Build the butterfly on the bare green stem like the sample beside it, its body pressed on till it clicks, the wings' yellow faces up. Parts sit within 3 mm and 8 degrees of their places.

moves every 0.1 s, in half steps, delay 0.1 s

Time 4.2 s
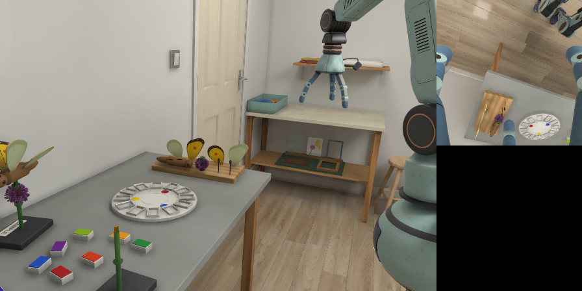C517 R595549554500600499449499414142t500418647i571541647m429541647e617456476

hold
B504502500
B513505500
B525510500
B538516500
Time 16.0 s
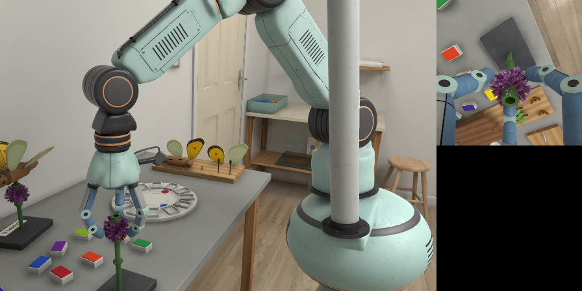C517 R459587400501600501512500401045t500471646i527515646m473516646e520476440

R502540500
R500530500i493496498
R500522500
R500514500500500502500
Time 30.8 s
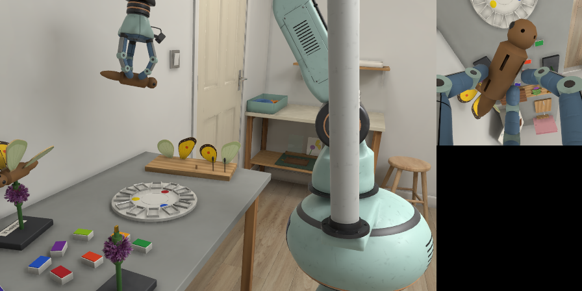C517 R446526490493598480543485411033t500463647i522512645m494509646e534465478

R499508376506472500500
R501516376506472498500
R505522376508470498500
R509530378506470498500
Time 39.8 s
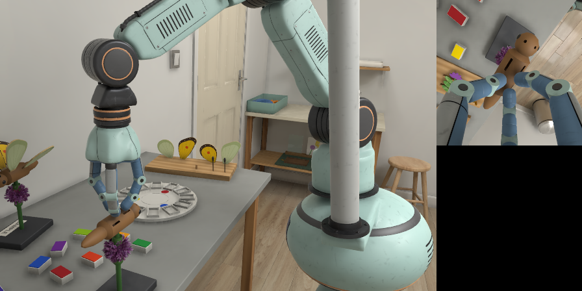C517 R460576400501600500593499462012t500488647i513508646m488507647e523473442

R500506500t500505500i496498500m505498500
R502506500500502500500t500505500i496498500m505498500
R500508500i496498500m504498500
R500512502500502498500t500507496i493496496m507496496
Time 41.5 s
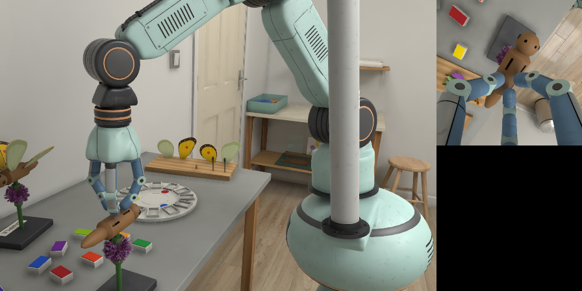C517 R459575400500600499592500461020t500481647i515509646m485509646e524472442

R521474579500518500500
R528482603500526500500
R532490617500534498500
R531496619500542498500
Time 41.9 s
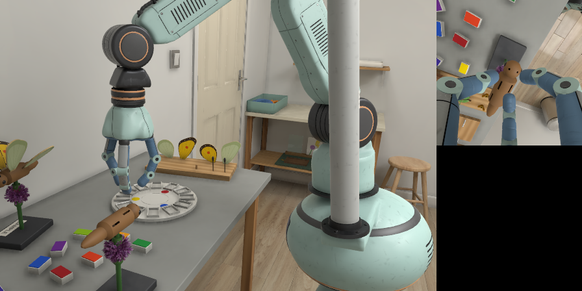C517 R463569413499600499588500452031t500477646i520512646m480512647e532465452

R533502623502548498500
R533504623502548498500
R533506623500548498500
R531510623500550500500
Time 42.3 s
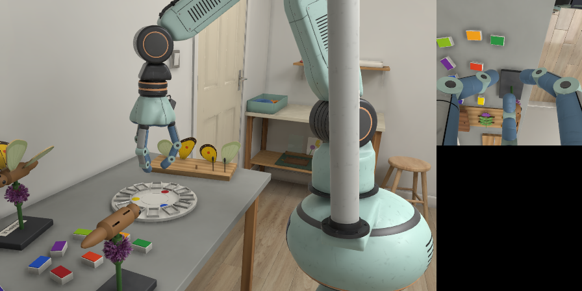C517 R470569442500600499565499424032t500476646i521512646m479512647e541460463

R531512623502548500500
R531512621502546498500
R533514623502546498500
R533518623502548498500
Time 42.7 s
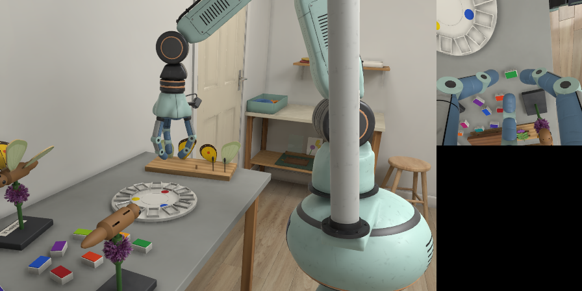C517 R476571466499600498538499407032t500476646i521512646m479512647e548458470

R531518623502548498500
R531518623502546498500
R531520623502546500500
R531522623502548500500
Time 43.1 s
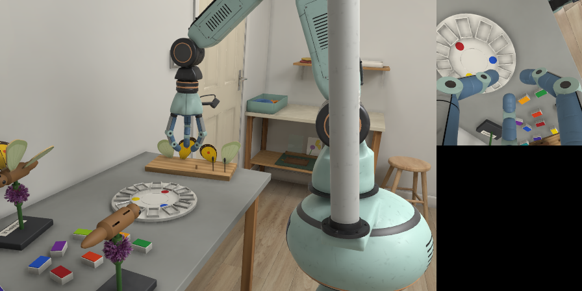C517 R484575495500600498498498400032t500476646i521512646m479512647e549458475

R533524625502548498500
R531526623502548498500
R531528621502548498500
R531530621502548498500
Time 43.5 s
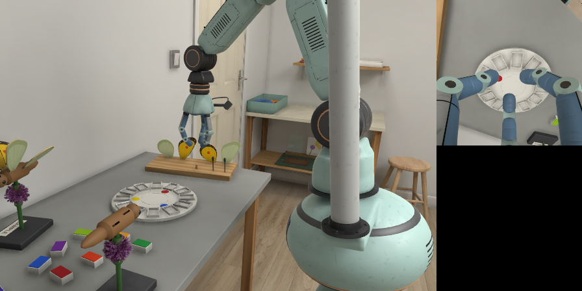C517 R490579519500600498468498405032t500476646i521512646m479512647e545461484

R531534621504548498500
R529536621504548500500
R530540615502540500500
R528544607502532500500
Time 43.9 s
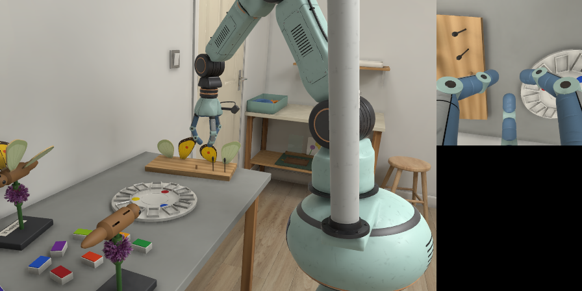C517 R497587547500600499433499426032t500476646i521512646m479512647e541468498

R521544587502522500500
R514542563502514500500
R507534536
R503524516502502500500
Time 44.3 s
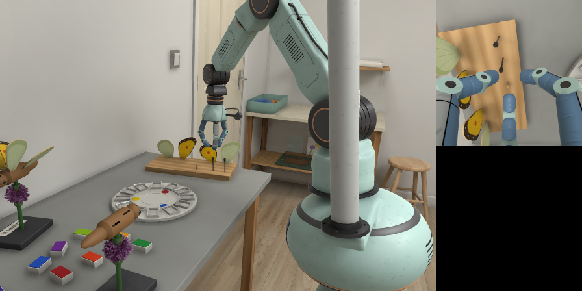C517 R502595565500600499421499438032t500476646i521512646m479512647e538477511

R502514504
hold
hold
hold
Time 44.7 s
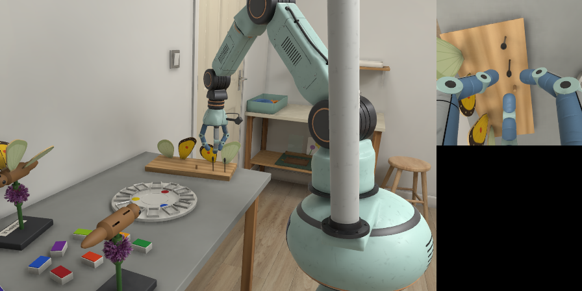C517 R503599568500600499420499440032t500476646i521512646m479512647e537479513

R498510502t500504500i496498500m504497500
R496522502
R496532502t500504500m504498500
R496534502t500504500i496498500m505498500
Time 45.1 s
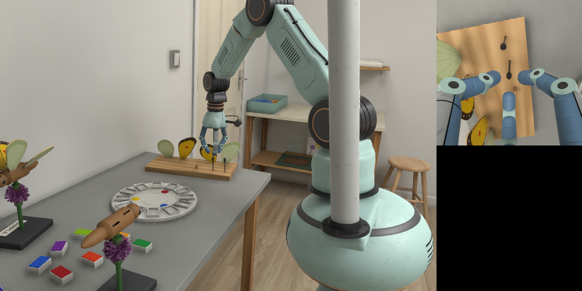C517 R502602569500600500420500440025t500480646i518510646m482510647e536480514

R498528502t500504500i496498500m505498500
R500520500t500504500i496498500m505497500
R500510500t500504500i496498500m505497500
Rt500504500i496498500m505497500
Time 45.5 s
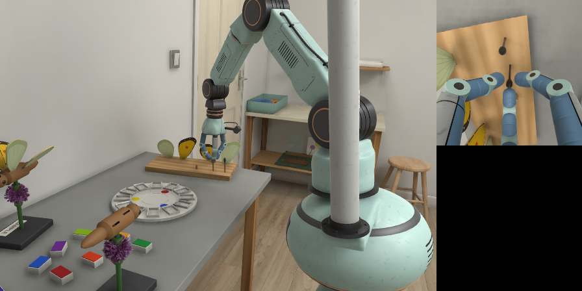C517 R502607569500600500420500440016t500484646i514508646m487508647e535483517

Rt500504500i496498500m505497500
Rt500504500i496497500m505497499
Rt500504500i496497500m505497499
Rt500501499i497498498m503498498
R500498500t500504497i493496495m507496495
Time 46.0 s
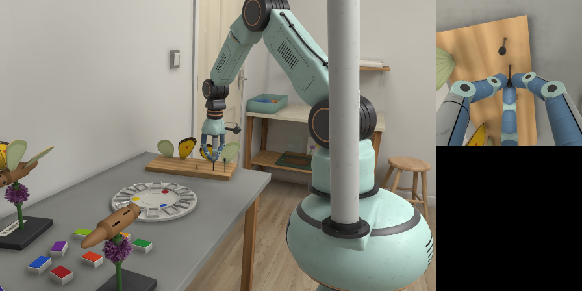C517 R502608569500600500420500440005t500489647i510506647m492505647e534484517

R500488500t500505497
R500476500
R500464500i494497497m506497497
R500458500
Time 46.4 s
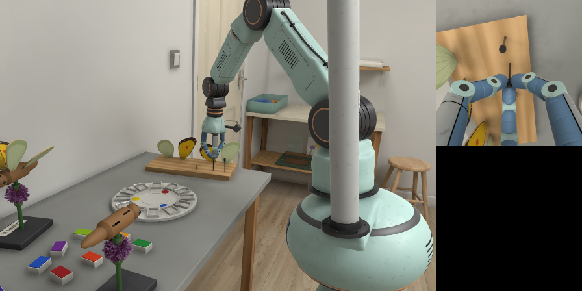C517 R502605569500600500420500440004t500489646i509505646m493504646e535482516

R500466500
R500476500
R500488500
hold
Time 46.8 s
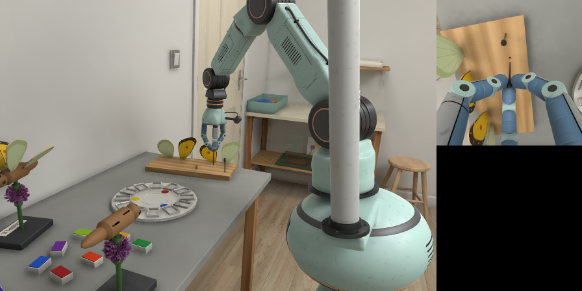C517 R502598569500600500420500440004t500489646i509506646m493504646e537479513

hold
hold
R498488496
R496476490500498500500
R491462468498494500500
